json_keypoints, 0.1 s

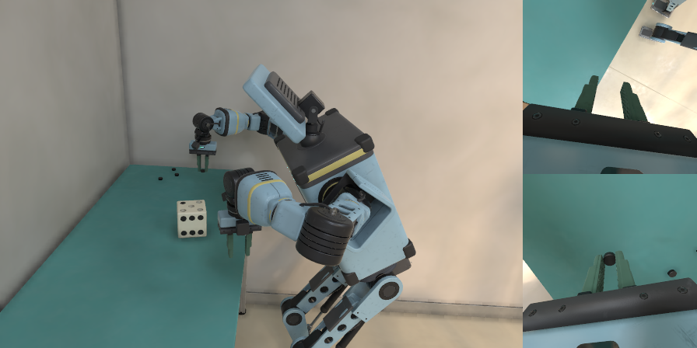R 454 -471 95, 1 0 -100, 99 -16 1, 18. L 368 255 144, -1 0 -100, -99 -11 1, 36. Base. Camera 477 1219 786, -15 -91 -39, -99 14 5
{"right": {"points": [452.9, -470.3, 214.8, 435.4, -467.5, 94.5, 473.4, -473.7, 95.0]}, "left": {"points": [368.8, 255.2, 264.3, 340.3, 252.4, 144.5, 395.8, 258.4, 144.1]}, "base": [0.0, 0.0, 0.000]}

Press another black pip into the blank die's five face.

{"right": {"points": [455.5, -419.9, 227.3, 442.1, -417.5, 107.1, 471.7, -422.3, 107.4]}, "left": {"points": [368.8, 255.3, 264.2, 340.3, 252.4, 144.4, 395.9, 258.4, 144.0]}}
